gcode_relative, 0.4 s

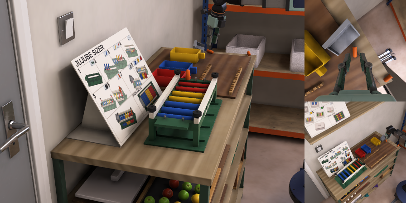R 81 -667 922, -6 -20 -98, -95 30 0, 27. Base. Camera 1990 220 1526, -77 -50 -41, -54 84 -1

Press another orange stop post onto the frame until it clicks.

G91 G1 X0.3 Y-0.2 Z-5.0
